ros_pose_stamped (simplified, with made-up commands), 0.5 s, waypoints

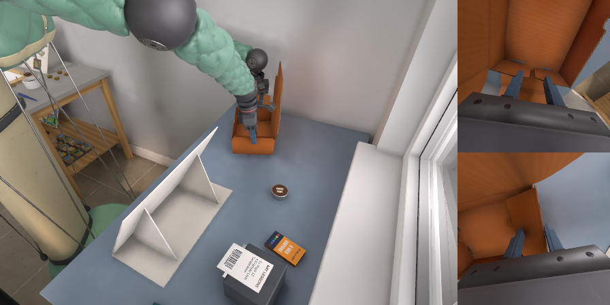R 802 14 73, 17 -2 -99, -12 -99 -1, 41. L 827 236 82, -2 1 -100, -100 9 2, 42. Base. Camera 695 -821 700, 1 77 -64, 100 -4 -4
right_pose: {position: {x: 0.8020, y: 0.0138, z: 0.0733}, orientation: {x: 0.994, y: -0.061, z: 0.086, w: 0.002}}
right_gripper: {position: 0.0407}
left_pose: {position: {x: 0.8272, y: 0.2357, z: 0.0815}, orientation: {x: 0.673, y: -0.739, z: -0.010, w: 0.006}}
left_gripper: {position: 0.0421}
base: {forward: 0.0000, left: 0.0000, turn_left: 0.000}

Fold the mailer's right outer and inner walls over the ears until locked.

right_pose: {position: {x: 0.8109, y: 0.0018, z: 0.0512}, orientation: {x: 0.968, y: -0.059, z: 0.242, w: 0.020}}
right_gripper: {position: 0.0211}
left_pose: {position: {x: 0.8254, y: 0.2350, z: 0.0722}, orientation: {x: 0.673, y: -0.739, z: -0.011, w: 0.009}}
left_gripper: {position: 0.0433}
